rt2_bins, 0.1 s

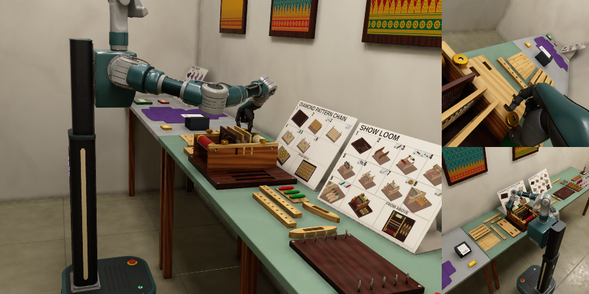R 573 -108 941, 0 0 -100, -26 97 0, 16, tips 5 25 124, 24 67 125, 6 45 69, -10 42 62, -22 40 57. Base. Camera -187 -1879 1348, 34 91 -25, 94 -33 5

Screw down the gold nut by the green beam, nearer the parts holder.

0 128 128 128 128 128 128 243 130 129 128 127 126 128 128 128 128 128 128 128 128 128 128 128 128 128
